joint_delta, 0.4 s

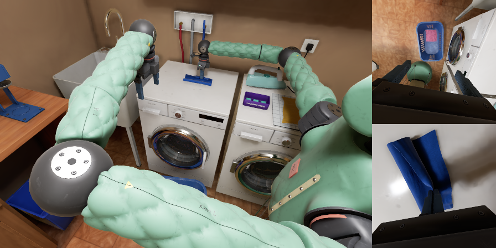R joints 104 80 -106 86 92 -87 4, 704 -768 880, 0 0 -100, 2 -100 0, 2. L joints 109 14 -88 88 -72 96 -104, 741 -143 1128, 0 0 -100, 0 -100 0, 110. Torso joints 550. Camera 365 422 1549, 26 -69 -68, -93 -38 3

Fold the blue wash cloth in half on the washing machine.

R496500500497499505497498
